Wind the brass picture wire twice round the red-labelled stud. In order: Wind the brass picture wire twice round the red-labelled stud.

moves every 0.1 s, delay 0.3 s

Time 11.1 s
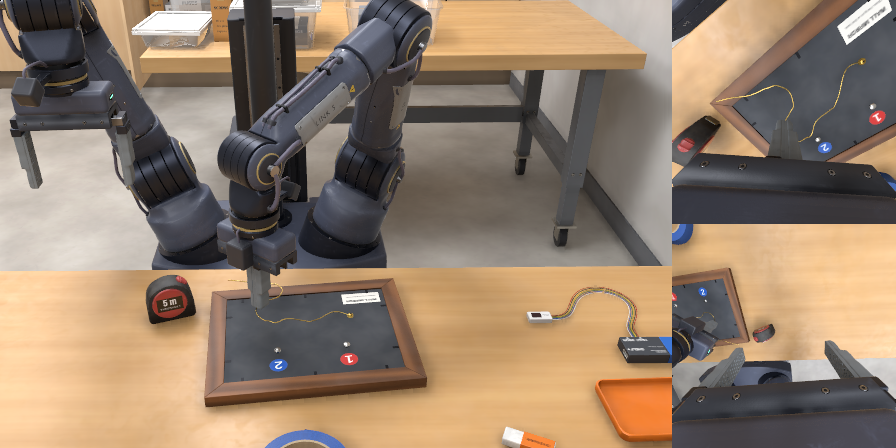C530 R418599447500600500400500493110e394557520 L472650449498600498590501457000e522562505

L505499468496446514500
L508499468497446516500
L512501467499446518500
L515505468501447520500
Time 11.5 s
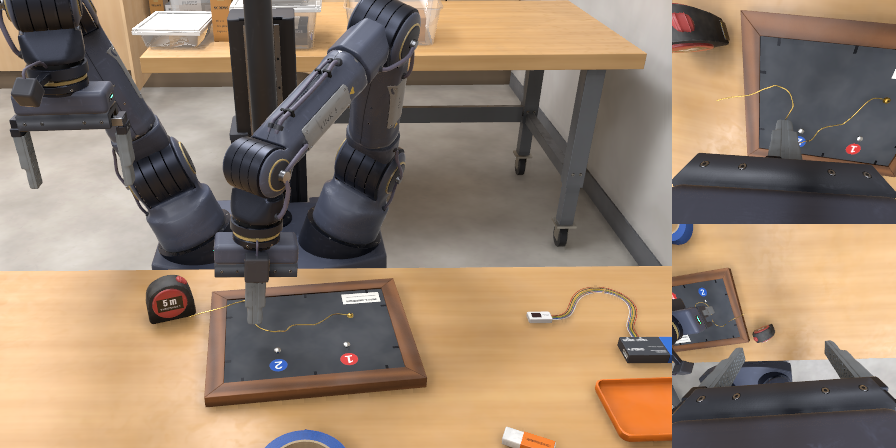C530 R418599447500600500400500493110e394557520 L472650437490599489594513531000e519562504

L520509470503449521500
L523511472504449521500
L523511476505452521500
L521510480506456520500
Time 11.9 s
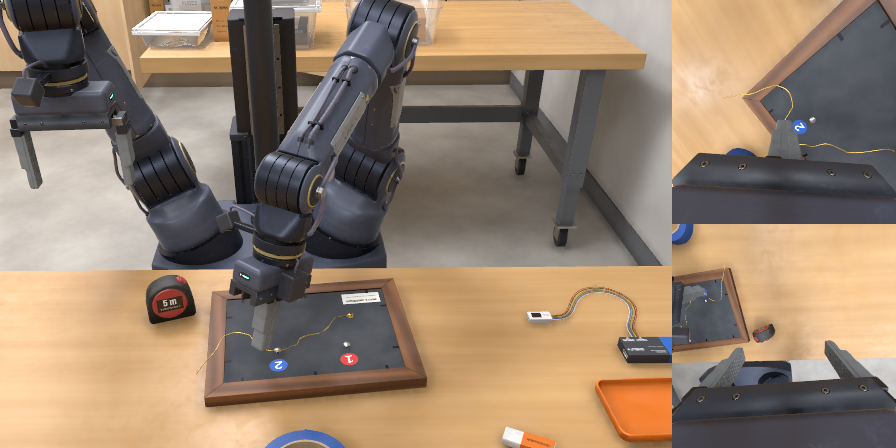C530 R418599447500600500400500493110e394557520 L477651424478595476541531586000e520563502

L523508484506467516500
L524506487504479511500
L526503490501490506500
L526501494
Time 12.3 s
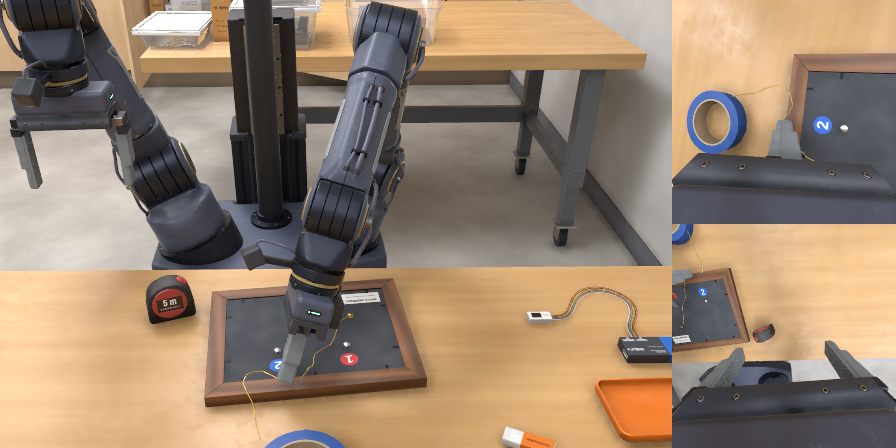C530 R419599448500600500400500493110e394557520 L487656414470589467471525592000e522565499

L526499496
L525499498500500499500
L528499500
L531499504
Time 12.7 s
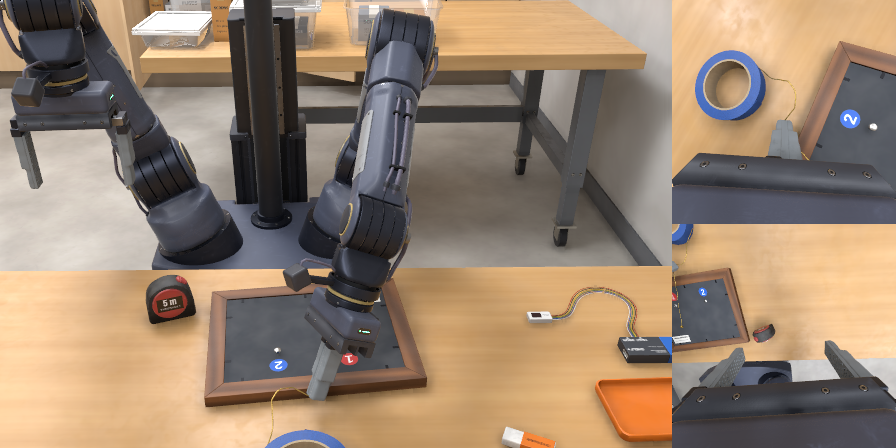C530 R419599447500600500400500493110e394557520 L497658410468588465457520588000e528567498

L537497510
L537495515
L535493520
L528494522
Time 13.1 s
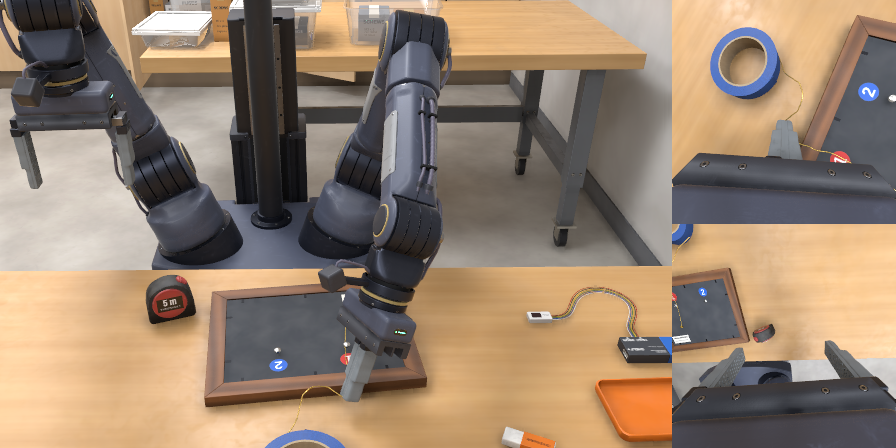C530 R419599447500600500400500493110e394557520 L509657410469588465457520588000e533567500

L521495521
L515497518500500500500
L507498511
L503499505
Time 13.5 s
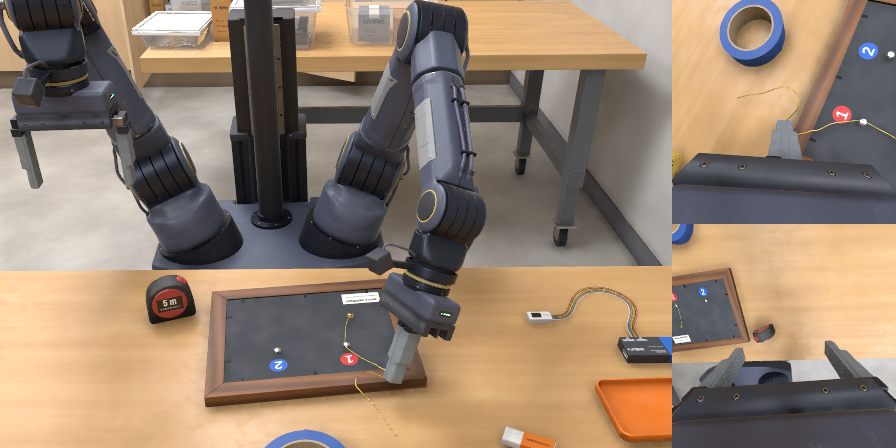C530 R419598448500600500400500493110e394557520 L522655418468588465457520588000e540564508

hold
hold
hold
hold
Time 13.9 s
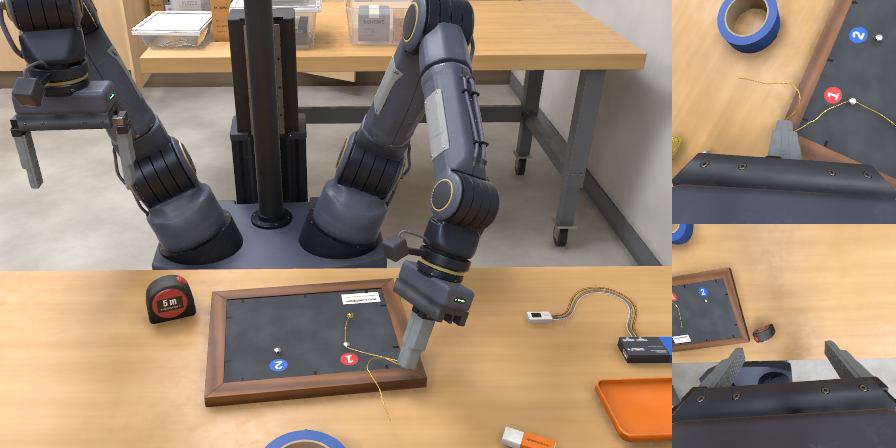C530 R419598447500600500400500493110e394557520 L525655422468588464457520588000e541563510

hold
hold
L507499514
L513498528
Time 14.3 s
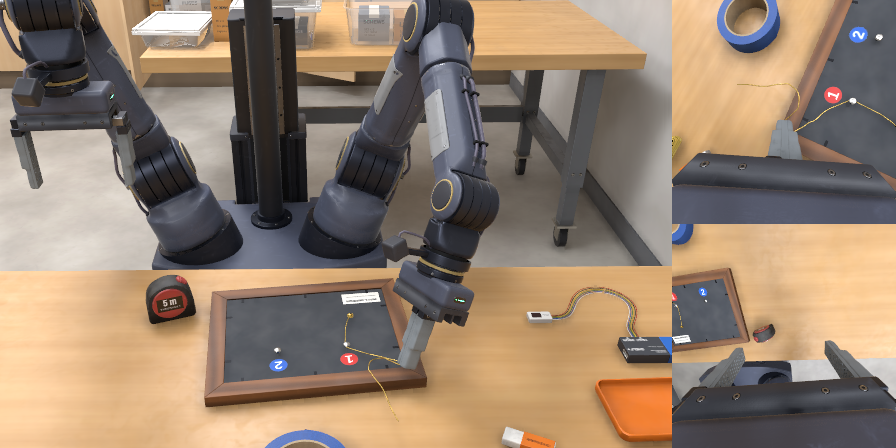C530 R419599447500600500400500493110e394557520 L525655422468588465457520588000e541563510

L513498545
L506499553
L495500557
L483500557
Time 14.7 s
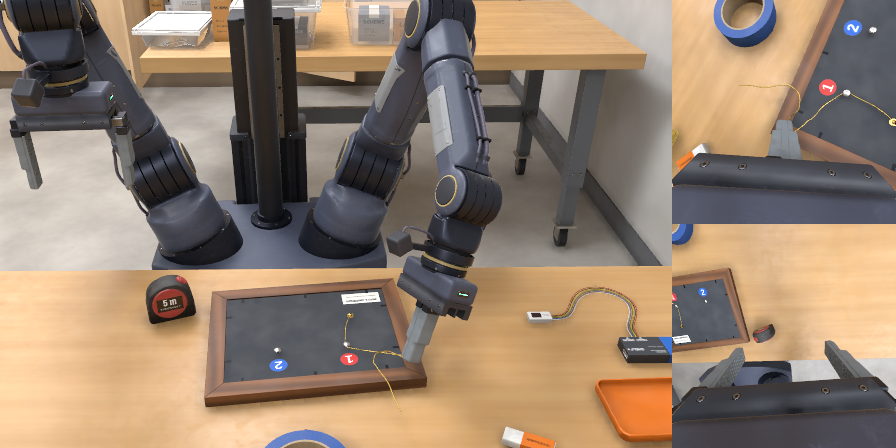C530 R419598447500600500400500493110e394557520 L528654429468588464457520588000e543560518

L469500551
L459500542
L451500531
L446499520
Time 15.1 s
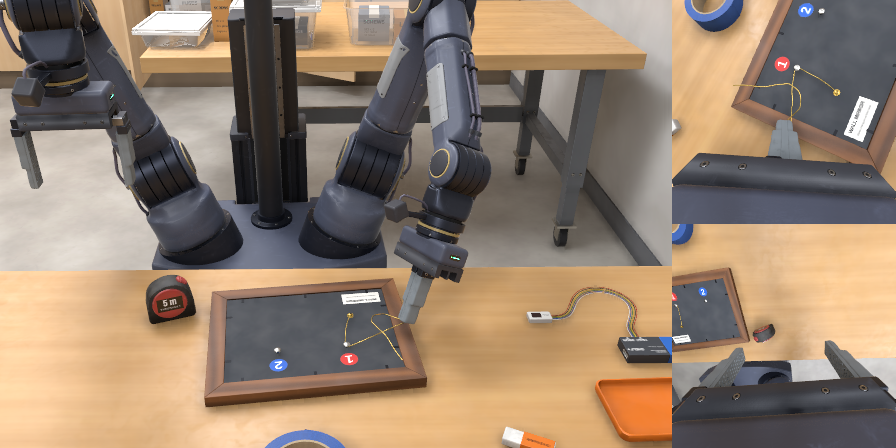C530 R419598448500600500400500493110e394557520 L524655451468588464457521588000e545557537

L442499505
L443500492
L447499477
L454499467
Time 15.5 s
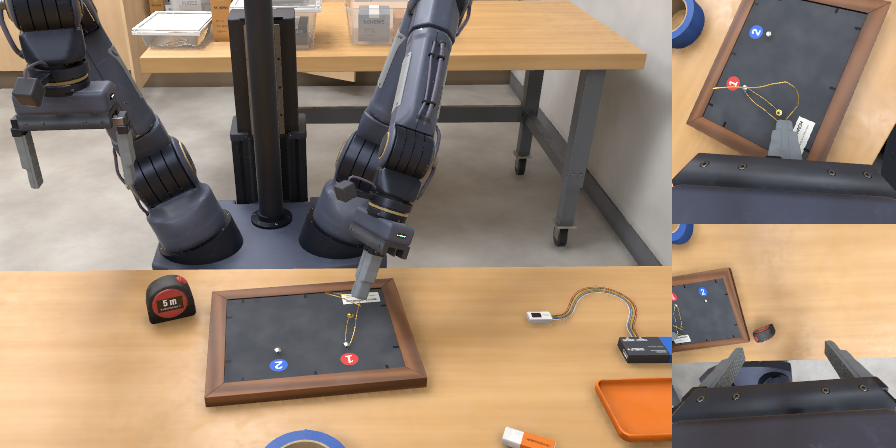C530 R419598448500600500400500493110e394557519 L504655462469588464457521588000e544556540

L464499456
L476499449
L491499443
L505499443e497516459
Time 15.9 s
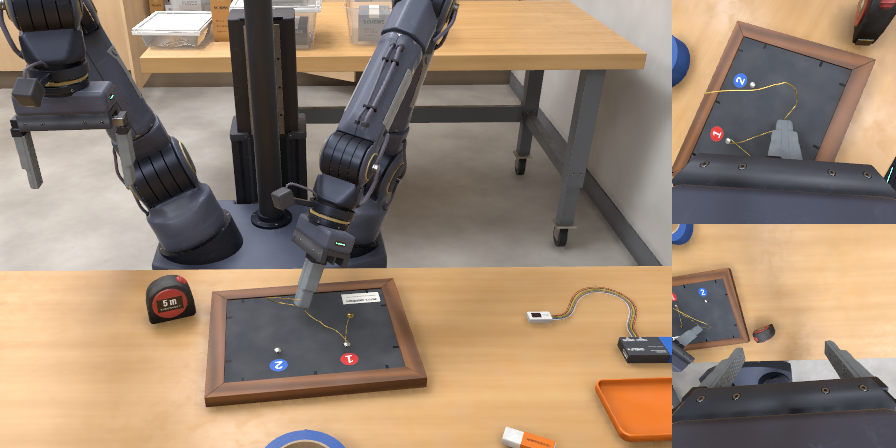C530 R419599447500600500400500493110e394557519 L484655451469588465457520588000e533556523

L520499446
L533499452
L543499464
L552499474
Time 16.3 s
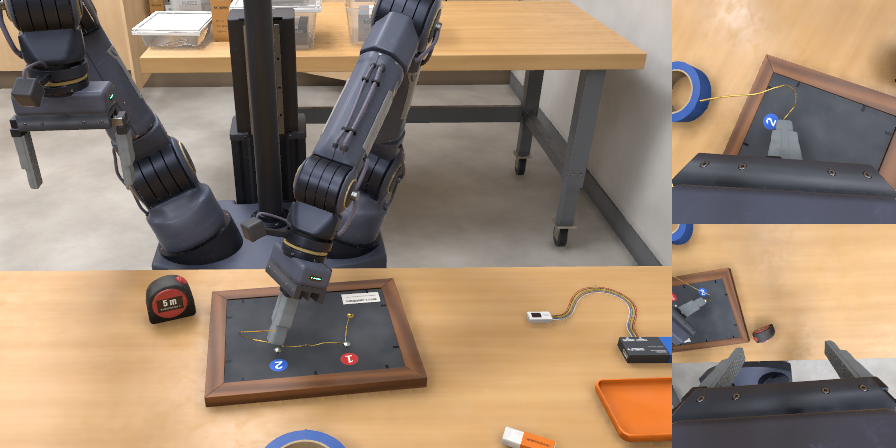C530 R418599448500600500400500493110e394557520 L481655428469588465457520588000e530562506

L557499490
L558499504
L554500520
L548500532
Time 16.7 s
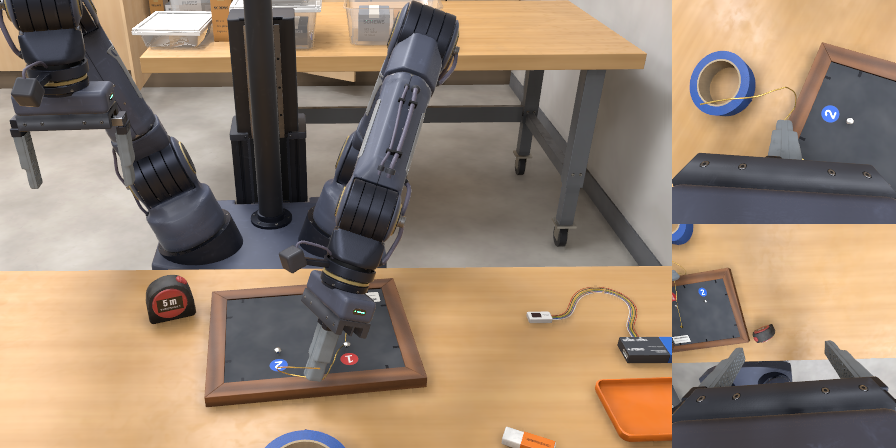C530 R419599447500600500400500493110e394557520 L499655414469588465457520588000e538566502

L537500544
L524500552
L508500557
L494500557
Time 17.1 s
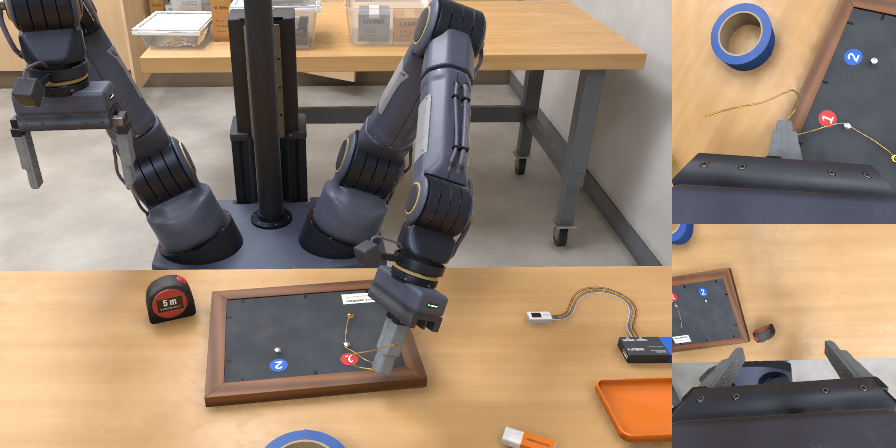C530 R419598448500600500400500493110e394557520 L520655423468588464457520588000e548564514

L478500553
L465500546
L452500534
L446500520
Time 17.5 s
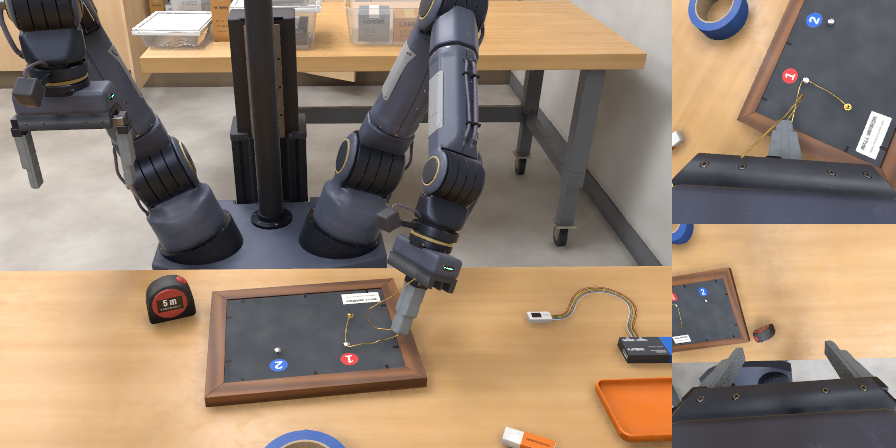C530 R419598448500600500400500493110e394557520 L523655446468588464457521588000e548558532

L443500502
L445499487
L453499471
L462499460e482507453
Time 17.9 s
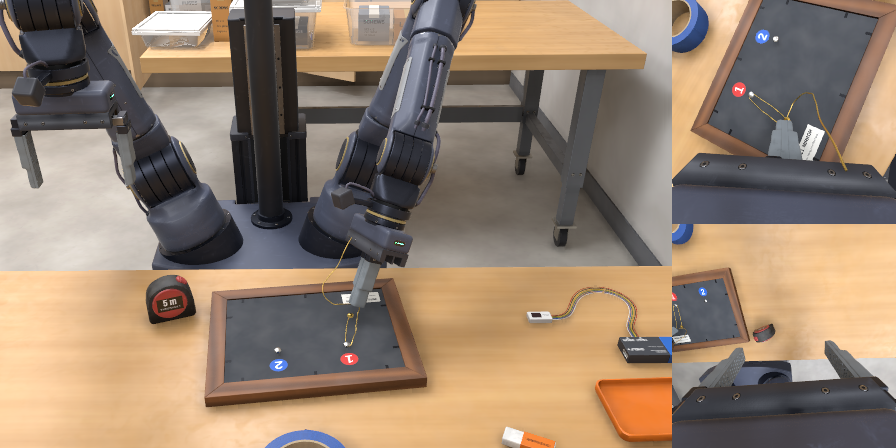C530 R419598448500600500400500493110e394557519 L503655457469588464457521588000e545557534

L477499450
L493499445
L511499447
L526500451
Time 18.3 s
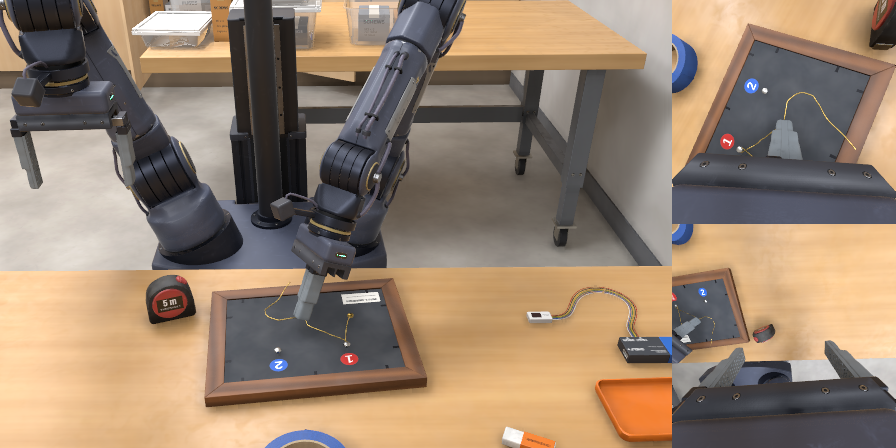C530 R419599447500600500400500493110e394557520 L485655444469588465457520588000e538559516

L536501463
L540502474
L538501487
L529500495
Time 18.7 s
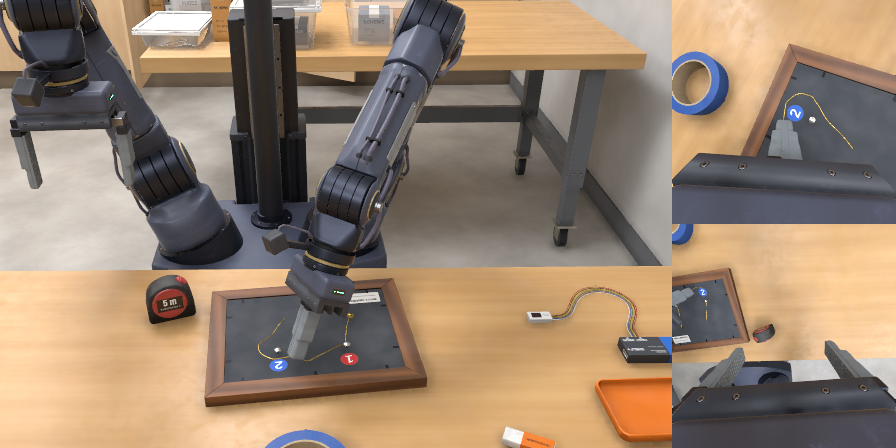C530 R419599448500600500400500493110e394557520 L491656423469588465457520588000e539565504

L517499499
hold
hold
hold
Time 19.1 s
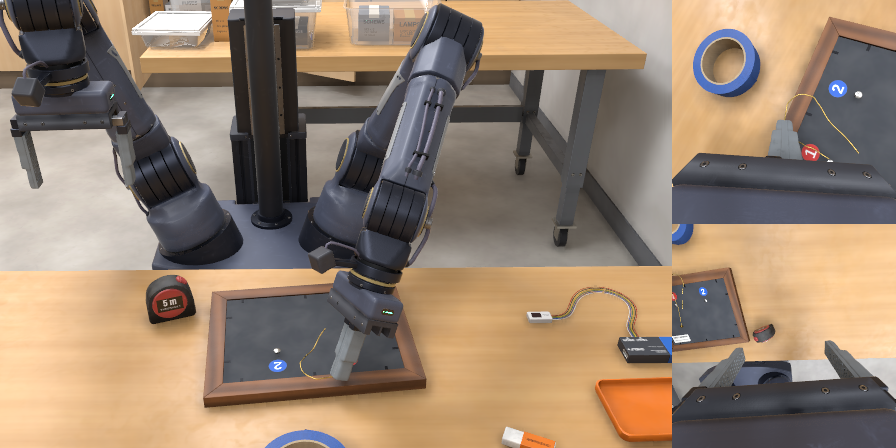C530 R419598448500600500400500493110e394557520 L504656418468588465457520588000e545567504

hold
hold
L500499501500500500522
hold
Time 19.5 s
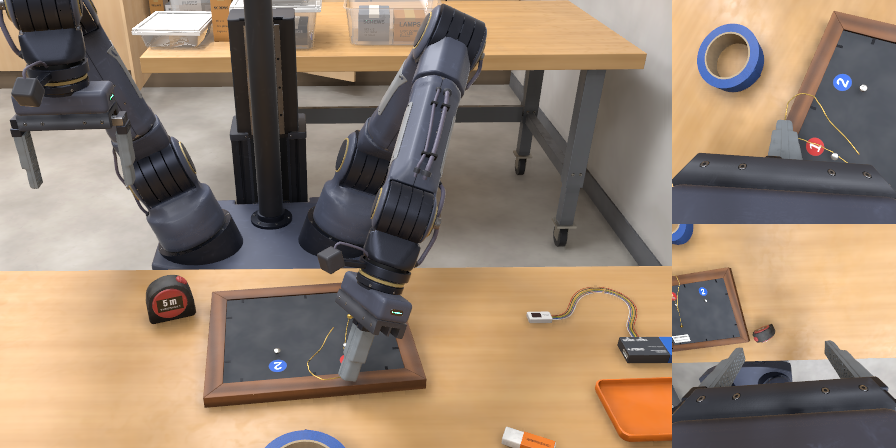C530 R419598447500600500400500493110e394557520 L505656418468588465457520588000e545567504

hold
hold
hold
L500500501
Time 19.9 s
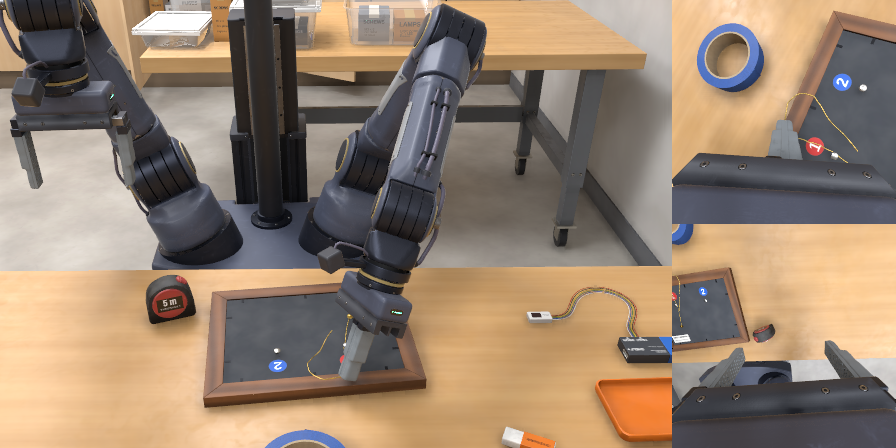C530 R419599447500600500400500493110e394557520 L505656418468588465457520588000e545567504

hold
hold
hold
L501496502
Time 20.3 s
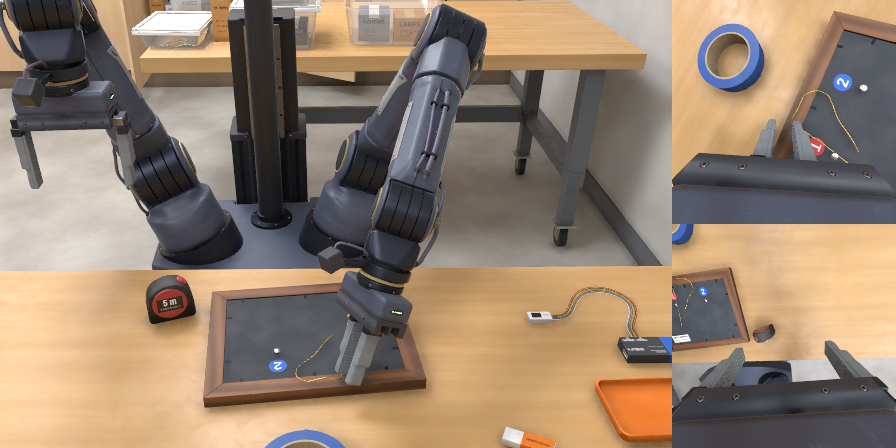C530 R419598447500600500400500493110e394557520 L505656418468588465457520588022e545567504

L503491504
L506480507
L509467511
L510454513
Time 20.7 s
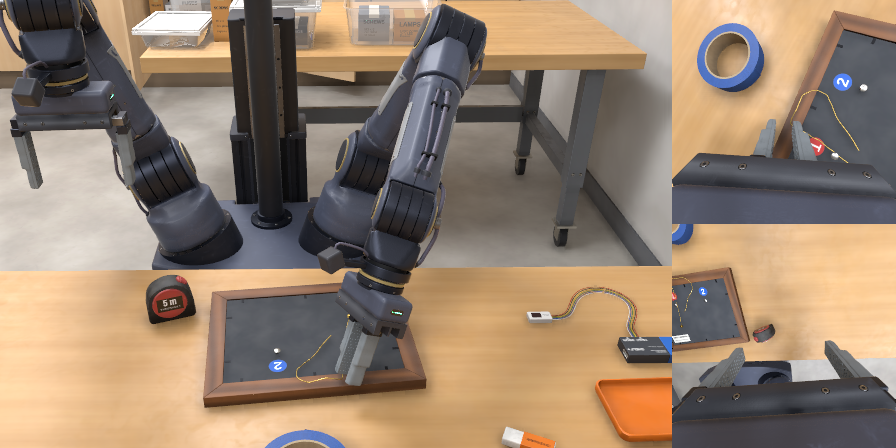C530 R419599447500600500400500493110e394557520 L505656418468588465457520588022e545567505

L511445513
L511439513
L511435513
L509442511
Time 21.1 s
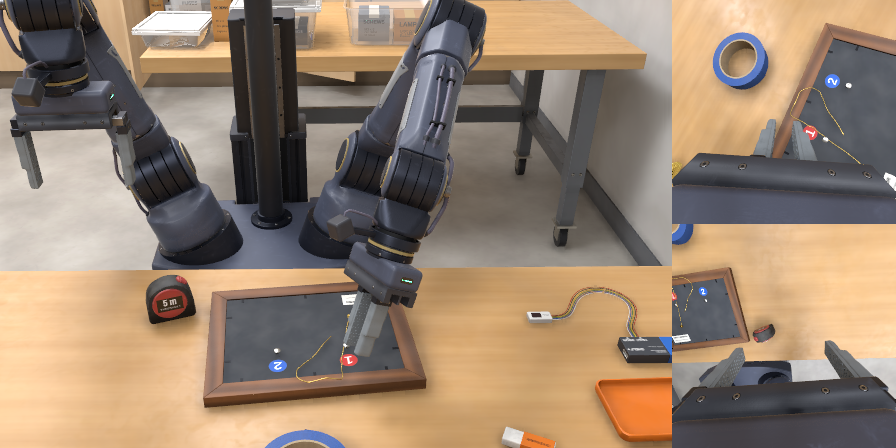C530 R419598448500600500400500493110e394557520 L509641422468588465457520588022e546562516

L506457508
L502478504
L501490502
hold
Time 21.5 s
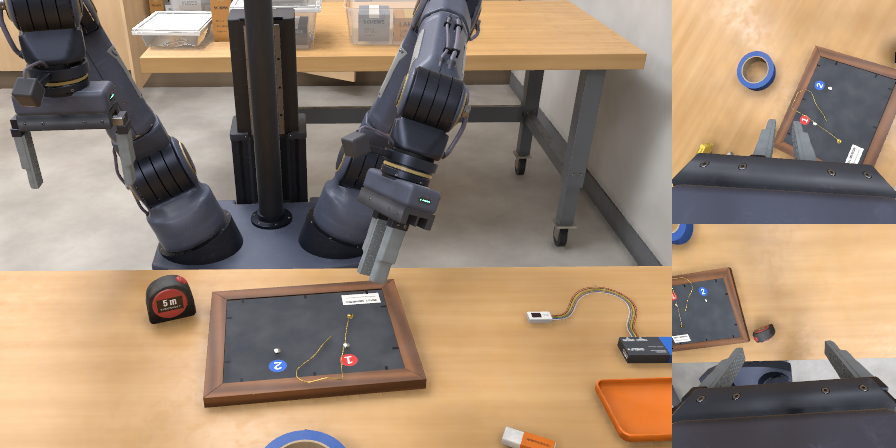C530 R419598448500600500400500493110e394557520 L513617427468588464457520588022e546559525

L500499501
hold
hold
hold
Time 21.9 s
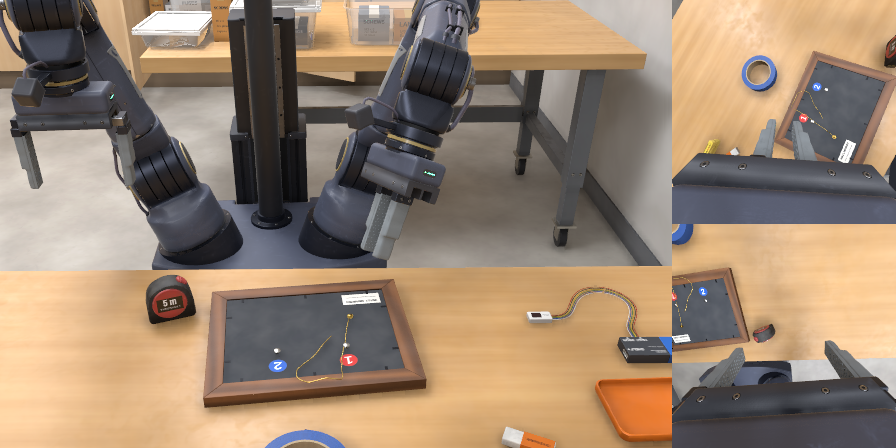C530 R419599447500600500400500493110e394557520 L514613427468588465457520588022e546559525

hold
hold
hold
hold
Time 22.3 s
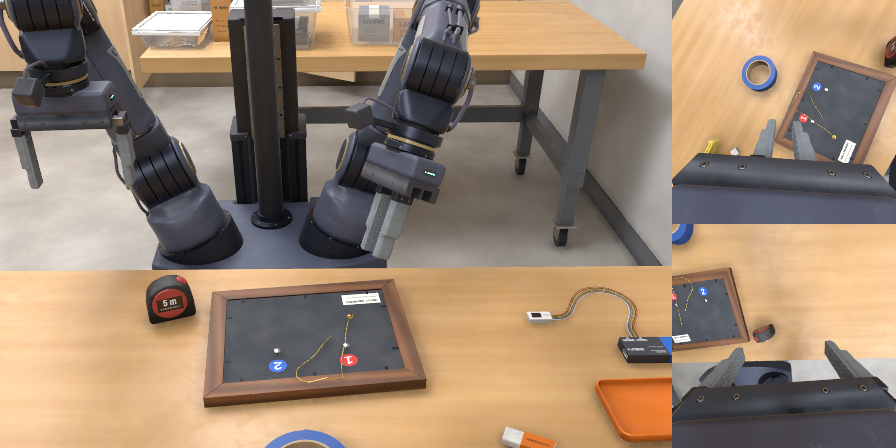C530 R419599447500600500400500493110e394557520 L514613427468588465457520588022e546559525

hold
hold
hold
hold
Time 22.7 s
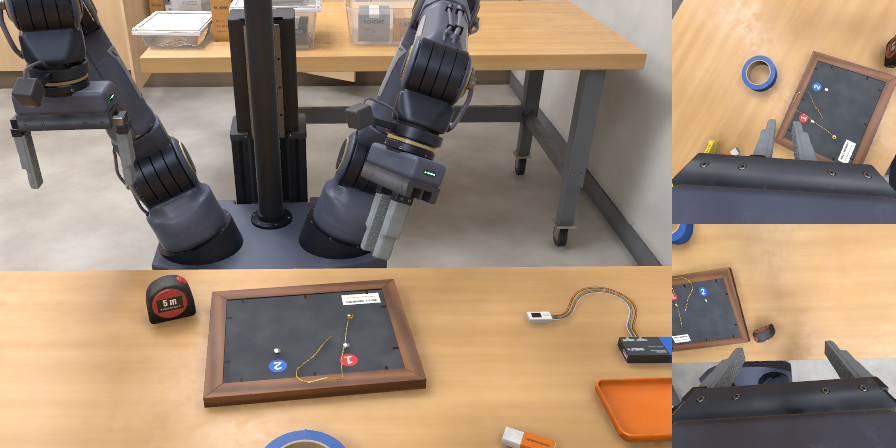C530 R419599447500600500400500493110e394557520 L514613427468588465457520588022e546559525

done
